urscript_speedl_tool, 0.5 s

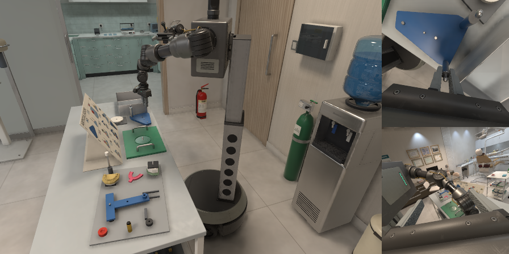R -203 235 1671, -20 7 -98, -98 2 20, 110. L -327 662 1532, 0 100 0, -70 0 71, 16. Base. Camera 749, 0 48 88, 100 0 0

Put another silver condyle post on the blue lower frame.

speedl(in_tool([0.000, 0.000, 0.000, 0.00, 0.00, 0.00]), a=5) # right
rq_move(0) # right
speedl(in_tool([-0.001, 0.000, 0.000, 0.00, 0.00, 1.94]), a=5) # left
rq_move(255) # left
set_base([0.000, 0.000, 0.000])
